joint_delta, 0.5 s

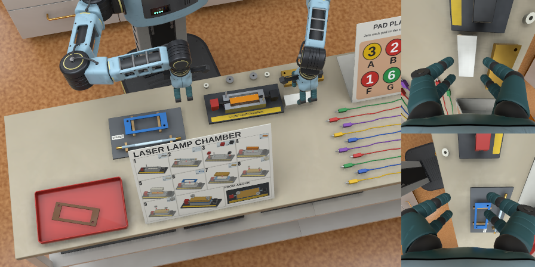R joints 100 32 -83 109 -77 99 -89, 402 -71 929, -1 0 -100, 98 -21 -1, 58, tips 19 -36 121, 19 38 123, -19 38 123, -19 -38 123. L joints 94 54 -88 86 -88 94 -158, 531 308 867, 1 0 -100, -99 17 -1, 50, tips 18 33 131, 19 -33 131, -19 -32 131, -19 33 131. Torso joints 562. Base. Camera 1239 -310 2625, -36 13 -92, 36 93 -1

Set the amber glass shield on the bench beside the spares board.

R497198471162457473456469t500514488i500483486m500483486r500517486 L569635528560531596580501t500501500i500500500m500499500r500501500 B500500500
